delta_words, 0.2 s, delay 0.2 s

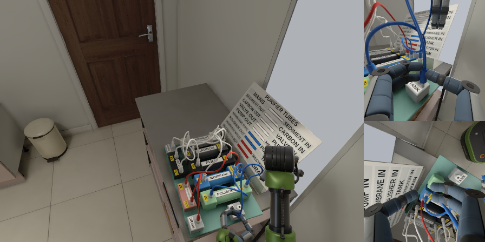R 341 697 427, 7 99 12, -63 14 -77, 22, tips 0 -20 130, 12 19 131, -12 19 130. L 224 780 313, 51 1 86, 86 4 -51, 4, tips 0 10 125, 12 -11 130, -12 -13 131. Base. Camera 1757, 1 70 72, 100 -1 0

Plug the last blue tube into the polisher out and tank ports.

R up 1 tipaway 0 open 1t500500500i500500500m500500500 L left 11 up 1 away 10 tipaway 1 cw 4 close 4t500482487i500519488m500519488 B500500500
